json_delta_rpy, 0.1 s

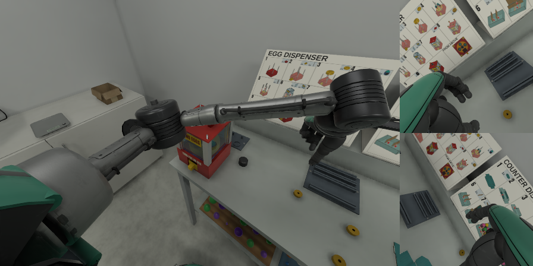R 459 -441 1086, -1 1 -100, 96 26 -1, 96, tips 15 -12 123, 24 106 124, 6 106 126, -10 41 66, -22 39 60. L 478 -120 1006, -1 0 -100, -97 25 1, 39, tips 15 -20 124, 23 -74 125, 6 -74 126, -10 -40 66, -22 -39 60. Base. Head 25 34. Camera 134 36 1307, 68 35 -65, 42 -91 -5

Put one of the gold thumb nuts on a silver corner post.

{"left": {"position": {"x": 0.5, "y": -6.6, "z": -14.2}, "rotation": {"roll": 0.1, "pitch": -0.2, "yaw": 0.0}}}
